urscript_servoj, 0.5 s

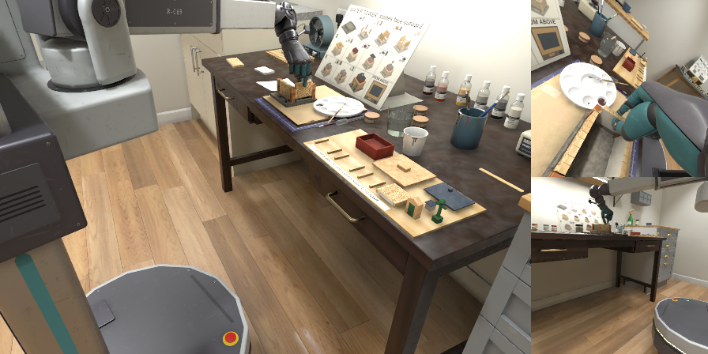R joints -18 80 263 -34 -102 125, 731 104 844, 1 -6 -100, -29 -96 5, 0, tips 15 43 121, 16 62 122, 7 33 70, -8 29 64, -17 31 57. Torso joints 667. Base. Camera -150 -777 1267, 53 65 -54, 77 -64 -2
servoj([-0.3130, 1.3953, 0.263, -0.5894, -1.7792, 2.1744])
rq_move(255)
set_thumb([0.015, 0.043, 0.121])
set_index([0.016, 0.062, 0.122])
set_middle([0.007, 0.033, 0.070])
set_ring([-0.008, 0.029, 0.064])
set_little([-0.017, 0.031, 0.057])
set_torso([0.667])
set_base([0.000, 0.000, 0.0000])

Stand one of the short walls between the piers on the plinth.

servoj([-0.3141, 1.3922, 0.264, -0.5886, -1.7763, 2.1773])
set_thumb([0.017, 0.058, 0.114])
set_index([0.018, 0.047, 0.118])
set_middle([0.007, 0.033, 0.069])
set_ring([-0.009, 0.029, 0.063])
set_little([-0.016, 0.031, 0.057])
